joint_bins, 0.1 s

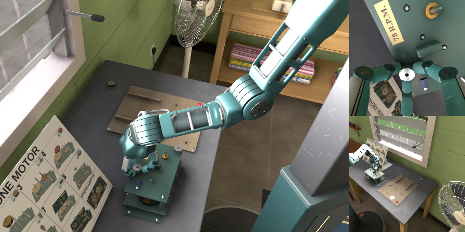R joints -87 17 72 -40 -86 -92, 173 417 95, 0 0 -100, -100 -2 0, 24, tips 0 -20 152, 18 10 152, -18 10 153. Torso joints 839. Base. Camera -383 618 892, 63 -34 -70, -40 -91 9

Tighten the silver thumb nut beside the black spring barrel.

130 138 112 136 108 163 8 128 134 125 120 123 123 136 124 123 128 128 128 128
